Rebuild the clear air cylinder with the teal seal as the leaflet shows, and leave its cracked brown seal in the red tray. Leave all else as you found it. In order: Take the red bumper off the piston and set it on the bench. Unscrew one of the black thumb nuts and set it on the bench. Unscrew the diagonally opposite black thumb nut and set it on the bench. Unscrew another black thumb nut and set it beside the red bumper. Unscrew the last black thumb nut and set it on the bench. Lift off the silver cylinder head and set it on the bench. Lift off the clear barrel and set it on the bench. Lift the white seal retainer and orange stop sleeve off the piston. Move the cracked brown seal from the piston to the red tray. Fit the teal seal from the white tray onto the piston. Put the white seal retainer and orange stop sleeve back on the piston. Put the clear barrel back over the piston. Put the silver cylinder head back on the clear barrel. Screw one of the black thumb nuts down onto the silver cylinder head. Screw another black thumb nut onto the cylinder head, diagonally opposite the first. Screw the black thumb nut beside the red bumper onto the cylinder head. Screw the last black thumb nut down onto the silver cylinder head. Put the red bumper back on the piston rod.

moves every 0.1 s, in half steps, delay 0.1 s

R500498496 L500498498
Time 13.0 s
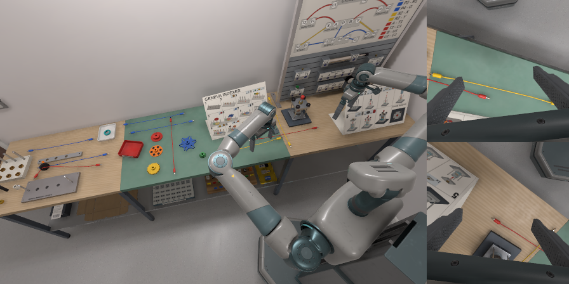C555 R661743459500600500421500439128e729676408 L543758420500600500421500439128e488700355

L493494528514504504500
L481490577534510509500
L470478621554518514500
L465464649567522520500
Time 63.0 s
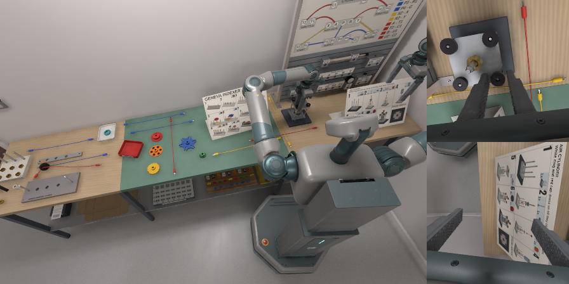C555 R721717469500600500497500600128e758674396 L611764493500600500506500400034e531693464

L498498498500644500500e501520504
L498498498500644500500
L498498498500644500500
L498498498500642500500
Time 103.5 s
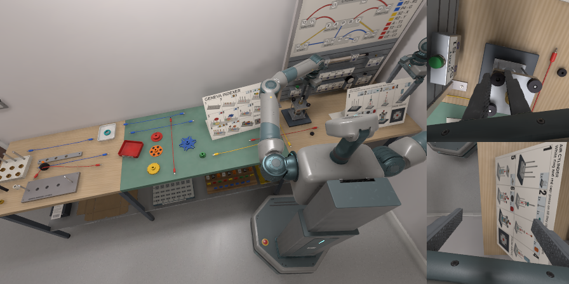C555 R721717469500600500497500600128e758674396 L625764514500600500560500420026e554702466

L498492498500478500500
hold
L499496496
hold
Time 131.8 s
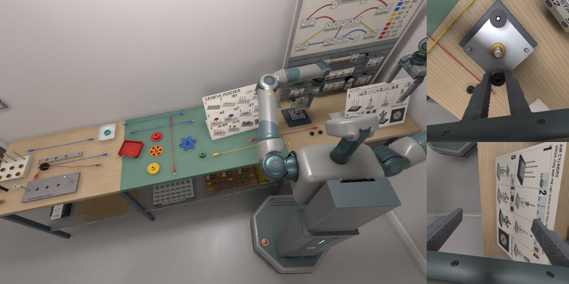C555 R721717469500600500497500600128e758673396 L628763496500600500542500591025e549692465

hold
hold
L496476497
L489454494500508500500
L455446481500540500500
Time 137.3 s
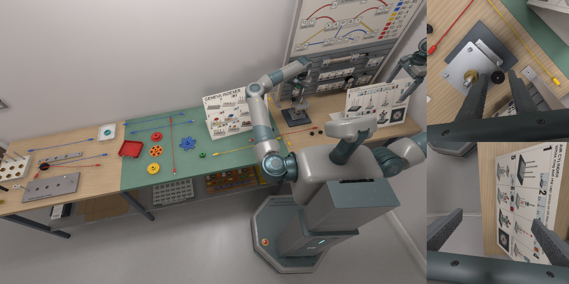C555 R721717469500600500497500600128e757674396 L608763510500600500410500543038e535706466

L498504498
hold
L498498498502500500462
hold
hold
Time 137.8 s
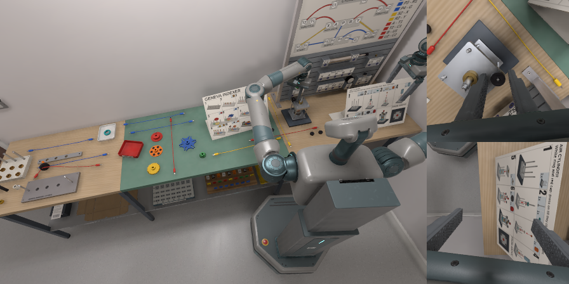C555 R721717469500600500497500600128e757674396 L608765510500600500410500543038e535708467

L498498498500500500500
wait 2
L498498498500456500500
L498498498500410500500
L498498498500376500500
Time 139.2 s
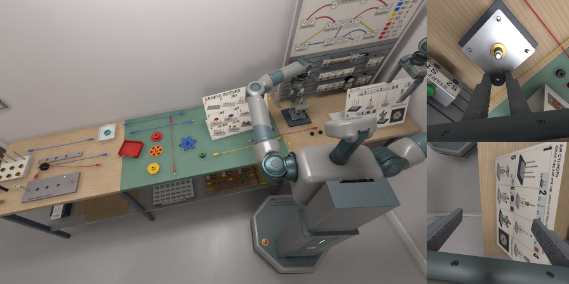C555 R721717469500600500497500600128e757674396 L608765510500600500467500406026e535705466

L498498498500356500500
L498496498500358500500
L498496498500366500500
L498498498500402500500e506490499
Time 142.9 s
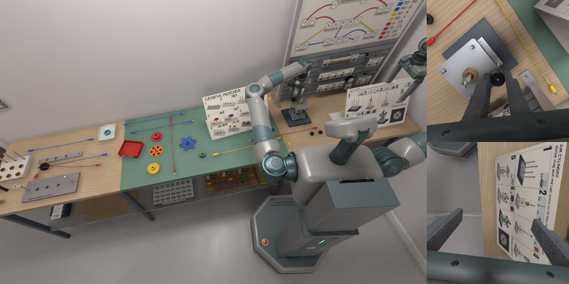C555 R721717469500600500497500600128e757674396 L608764510500600500403500524025e535707467

L498498498500360498500
L498498498500358498500
L498498498500358498500
L498498498500358498500
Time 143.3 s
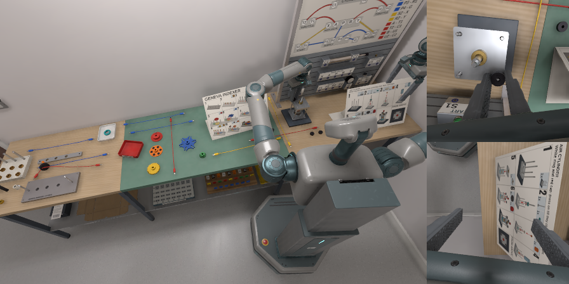C555 R721717469500600500497500600128e757675396 L608764510500600500414500449025e535705466

L498498498500358498500
L498498498500358498500
L498498498500358498500
L498498498502358500500
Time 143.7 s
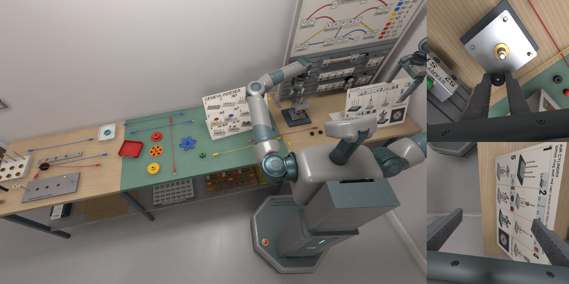C555 R721717469500600500497500600128e757675396 L608764510500600500487500401025e535703466

L498498498502358500500
L498498498502364500500
L498498498502402500500
L498498498502446500510
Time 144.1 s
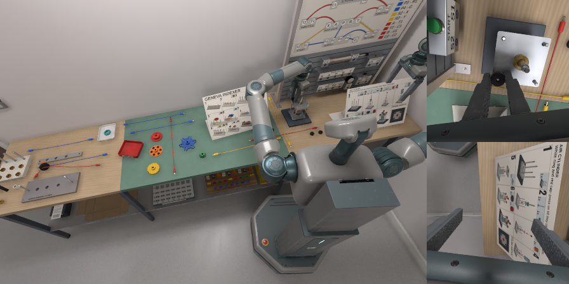C555 R721717469500600500497500600128e757675396 L608764510500600500554500416025e535702466

L498498498502478500509
hold
hold
L496498497500508500500
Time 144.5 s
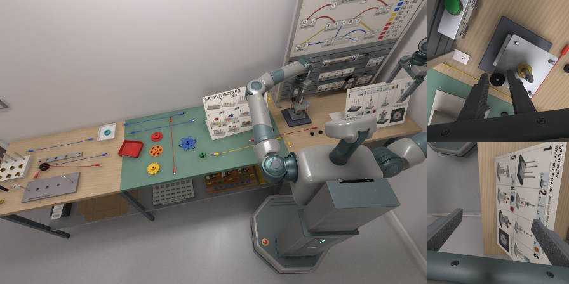C555 R721717469500600500497500600128e757675396 L608764510500600500572500431034e535702466

L496498497500546500500
L496498497500588500500
L498498498500622500500
L498498498500636500500
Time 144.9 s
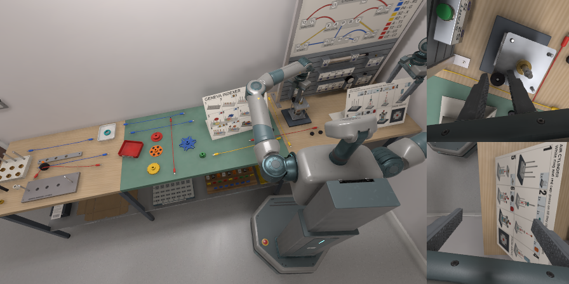C555 R721717469500600500497500600128e757675396 L608764510500600501557501418034e535702466

L498498498500640500500
L498498498500642500500
L498498498500642500500
L498498498500642500500
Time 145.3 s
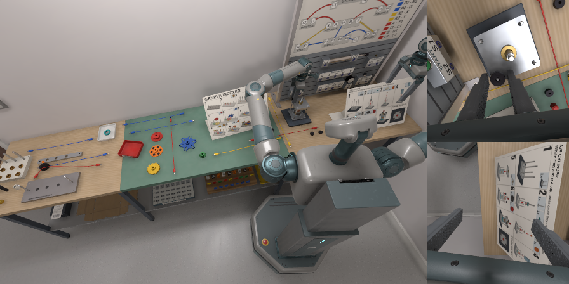C555 R721717469500600500497500600128e757675396 L608764510500600501483501401034e535704466

L498498498500642500500
L498498498500642502500
L498498498500642502500
L498498498500642500500
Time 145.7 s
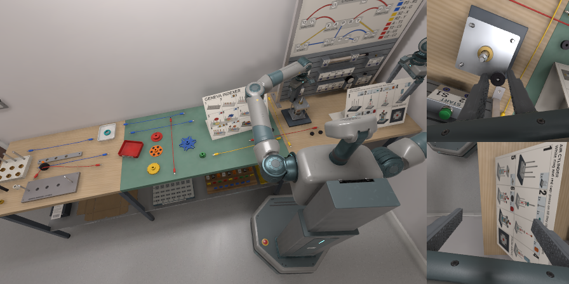C555 R721717469500600500497500600128e757675396 L608764510500600500417500444034e535706466

L498498498500642500500
L496498497500636500500
L496498497500598500500
L498498498500554500500
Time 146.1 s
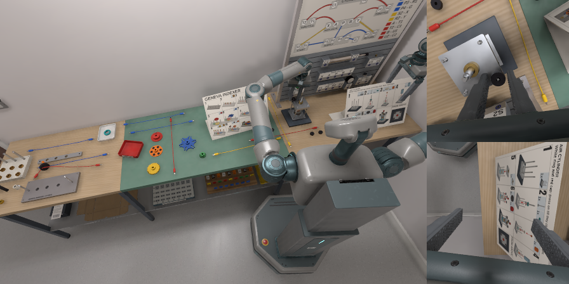C555 R721717469500600500497500600128e757675396 L608764510500600500402500521034e535707467

hold
hold
hold
L496498497502500500466
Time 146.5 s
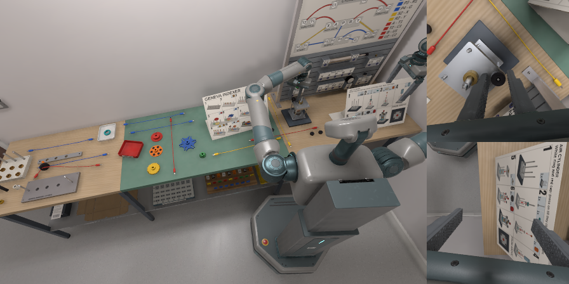C555 R721717469500600500497500600128e757675396 L608764510500600500410500543034e535708467

hold
hold
L498498498
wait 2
L498498498500456500500
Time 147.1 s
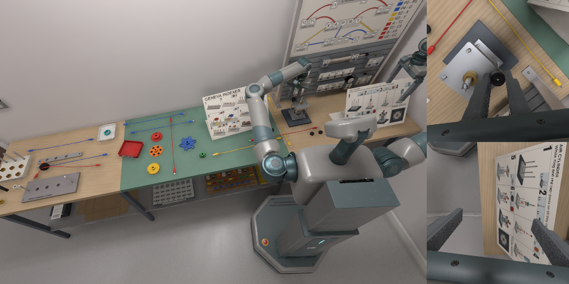C555 R721717469500600500497500600128e757675396 L608764510500600500410500543026e535708467

L498498498500410500500e504490499
L498498498500376500500
L498498498500362500500
L498498498500360500500
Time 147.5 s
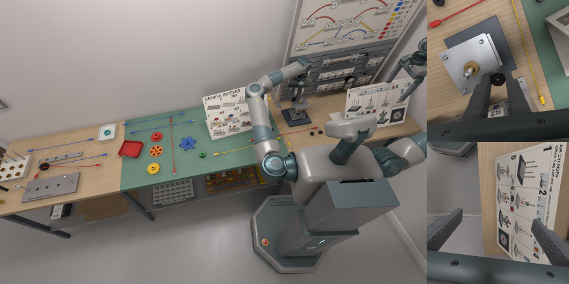C555 R721717469500600500497500600128e757674396 L608764510500600500400500497026e535707466

L498498498500358500500
L498498498500358500500
L498498498500358498500
L498498498500358498500
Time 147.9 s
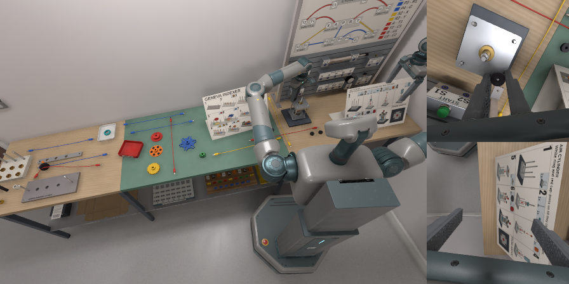C555 R721717469500600500497500600128e757674396 L608764510500600500433500426026e535705466

L498498498500358498500
L498498498500358498500
L498498498500358500500
L498498498500356500500
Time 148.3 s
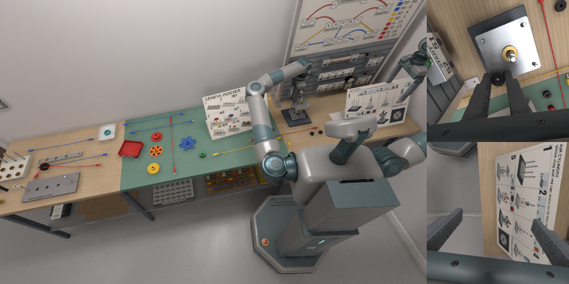C555 R721717469500600500497500600128e757674396 L608764510500600500507500400026e535704466

L498498498500364500500
L498498498500402500500
L498498498502446500510
L498498498502478500508
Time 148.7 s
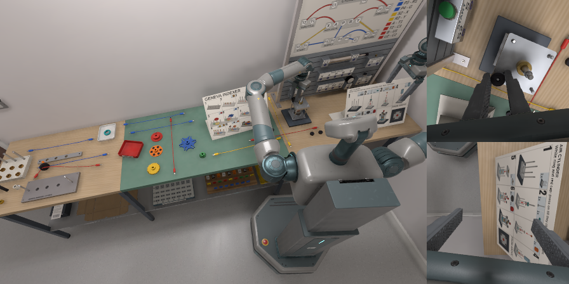C555 R721717469500600500497500600128e757674396 L608764510500600500569500427031e535702466

L498498498500502500500
L496496497500544500500
L496498497500588500500
L496498497500622500500
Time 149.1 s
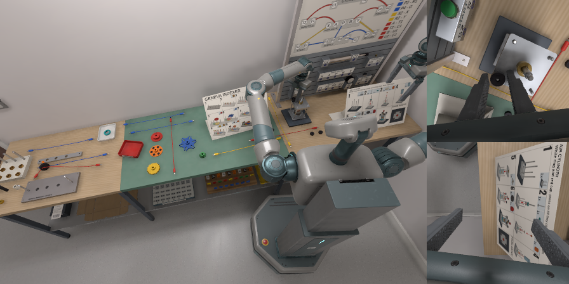C555 R721717469500600500497500600128e757674396 L608764510500600500563500422034e535702466

L498498498500636500500
L498498498500640500500
L498498498500642500500
L498498498500642500500
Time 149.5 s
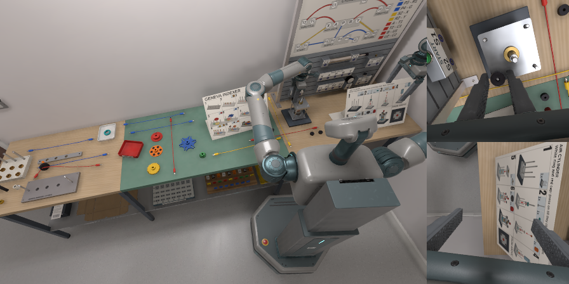C555 R721717469500600500497500600128e757674396 L608764510500600500483500402034e535705466

L498498498500642500500
L498498498500642500500e506504501
L498498498500642500500
L498498498500642500500
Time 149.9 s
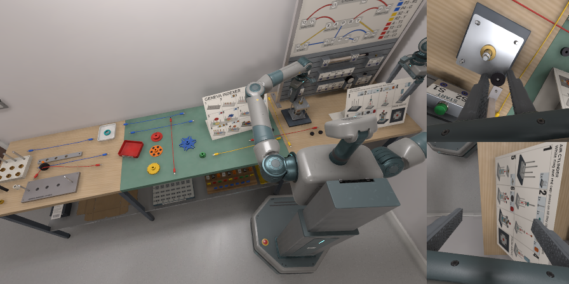C555 R721717469500600500497500600128e757674396 L608764510500600500423500436034e535706466

L498498498500642500500
L498498498500642500500
L498500498502634500500
L498498498502598500500
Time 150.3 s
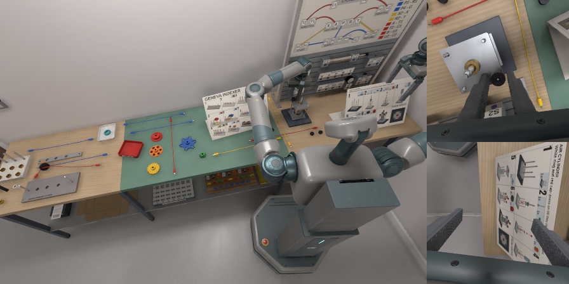C555 R721717469500600500497500600128e757674396 L608764510500600500401500511034e535706466

hold
hold
L496498497500506500500
hold
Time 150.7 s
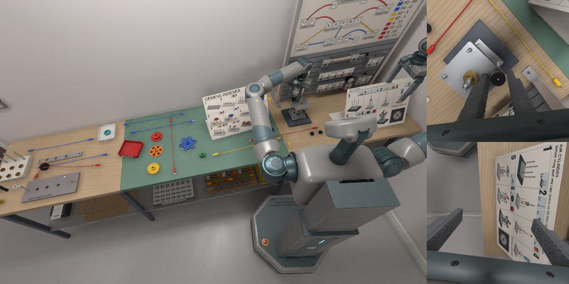C555 R721717469500600500497500600128e757674396 L608764510500600501410500543034e535707467

L496498497500500500466
hold
L498498498
hold
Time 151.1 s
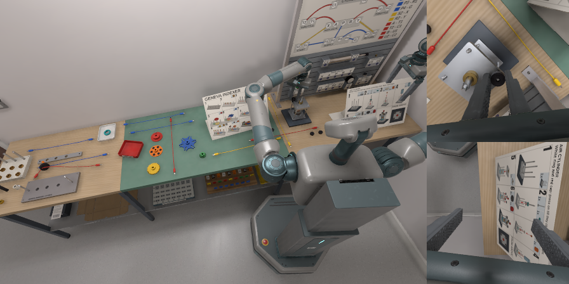C555 R721717469500600500497500600128e757674396 L608764510500600500410500543026e535707467

L498498498500492500500
L498498498500456500500
L498498498500412500500
L498498498500380500500
L498498498500364500500
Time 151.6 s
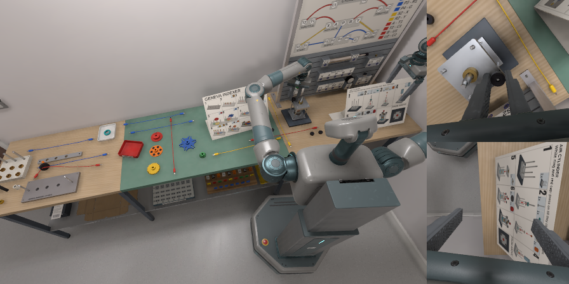C555 R721717469500600500497500600128e757674396 L608764510500600500401500516026e535707466

L498498500500360500500
L498498500500358500500
L498498500500358500500
L498498498500358500500
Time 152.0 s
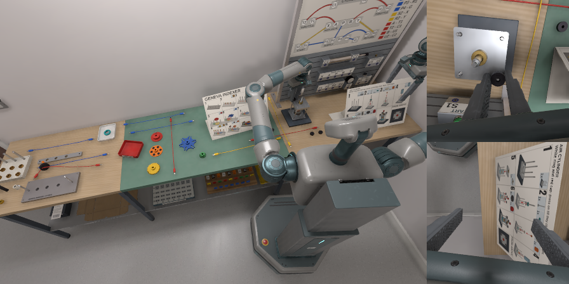C555 R721717469500600500497500600128e757674396 L608764510500600500414500449026e535706466

L498498498500358498500
L496498497500358498500e500484498
L496498497500358498500
L496498497500358500500
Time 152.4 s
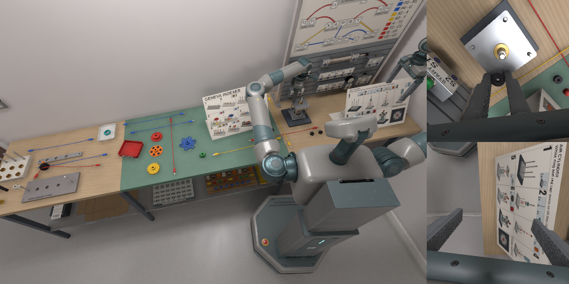C555 R721717469500600500497500600128e757674396 L608764510500600500477500403026e535704466

L496498497500358500500
L496498497500364500500
L496498497500402500500
L496498497500444500510
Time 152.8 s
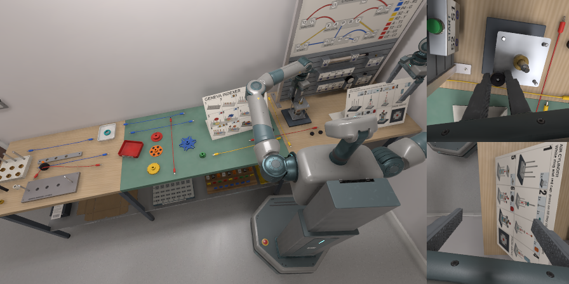C555 R721717469500600500497500600128e757674396 L608764511500600500561500421026e535701466

L496498497500478500508
L498498498
hold
L500498498500508500500
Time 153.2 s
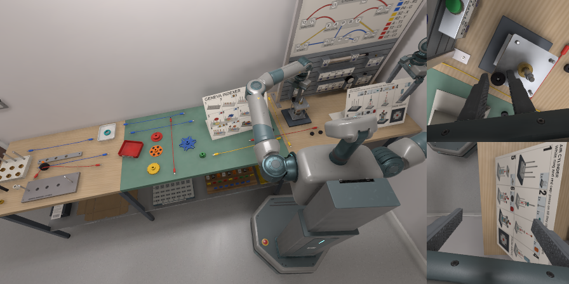C555 R721717469500600500497500600128e757674396 L608764510500600500573500431034e535701466

L498498498500546500500
L498498498500588500500
L498498498500622500500
L498498498500636500500
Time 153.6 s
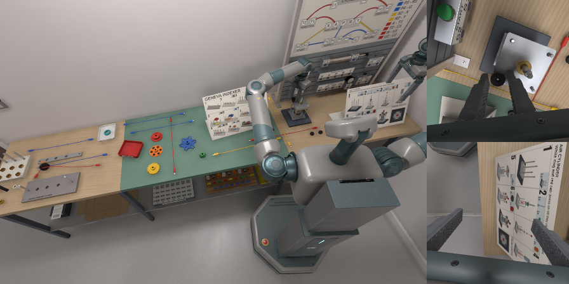C555 R721717469500600500497500600128e757674396 L608764510500600500557500418034e535702466

L498498498500640500500
L496498497500642500500
L498498498500642500500
L498498498500642500500
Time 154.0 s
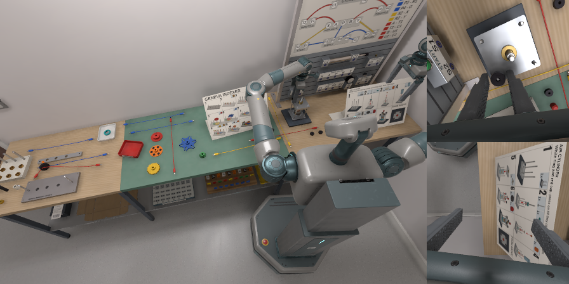C555 R721717469500600500497500600128e757674396 L608764510500600500483500401034e535704466

L498498498500642500500
L498498498500642500500
L496498497500642500500
L496498497500642500500
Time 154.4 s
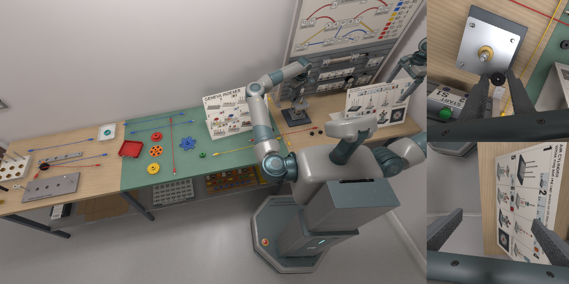C555 R721717469500600500497500600128e757674396 L608764510500600500417500444034e535706466

L496498497500642500500
L498498498500636500500
L498498498500598500500
hold
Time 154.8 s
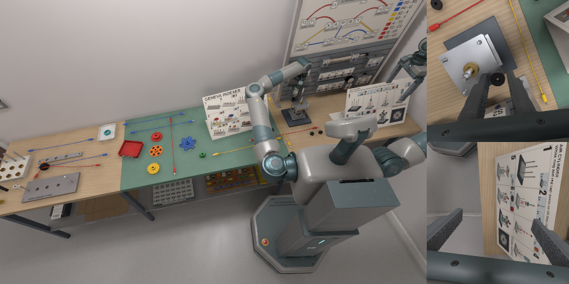C555 R721717469500600500497500600128e757674396 L608764510500600500402500521034e535707467

L498498498502520500500
hold
hold
L498498498500500500466
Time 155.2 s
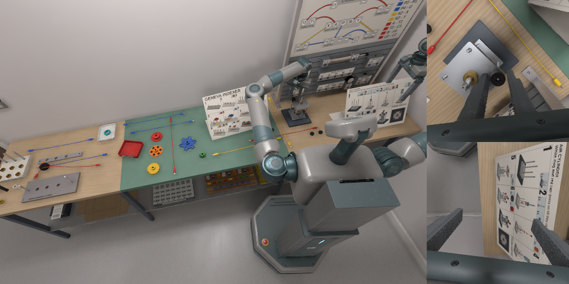C555 R721717469500600500497500600128e757674396 L608764510500600500410500543034e535708467

hold
L498498498
hold
hold
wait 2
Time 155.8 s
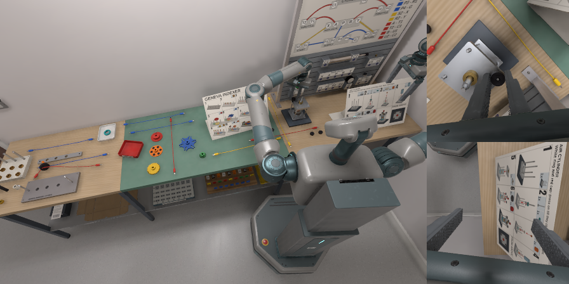C555 R721717469500600500497500600128e757674396 L608764510500600500410500543025e535707467

hold
L498498498500456500500
L498498498500410500500
L498498498500376500500
L498498498500364500500
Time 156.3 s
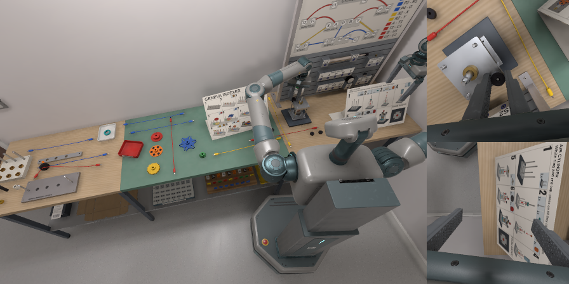C555 R721717469500600500497500600128e757674396 L608764510500600500401500516025e535707467

L498498498500360500500
L498498498500358500500e504490499
L498498498500358498500
L498498498500358498500
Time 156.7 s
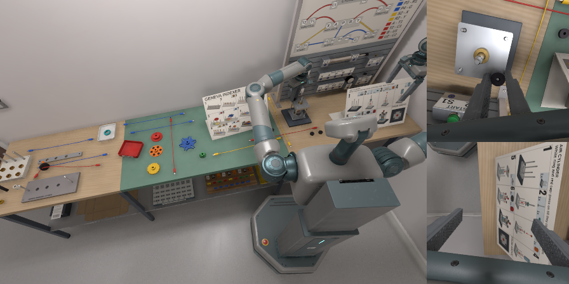C555 R721717469500600500497500600128e757674396 L608764510500600500419500441025e535706466

L498498498500358500500
L498498498500356500500
L498498498500356500500
L498498498502358500500
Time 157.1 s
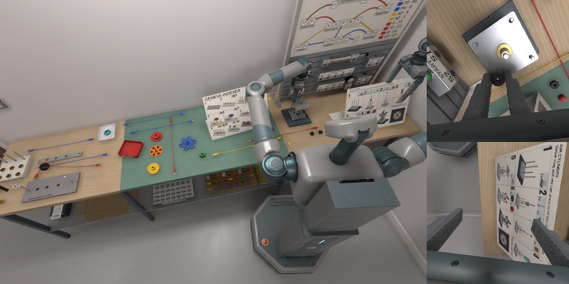C555 R721717469500600500497500600128e757674396 L608764510500600500487500401025e535704466

L498498498502358500500
L498498498502366500500
L498498498502402500500
L498498498502446500510
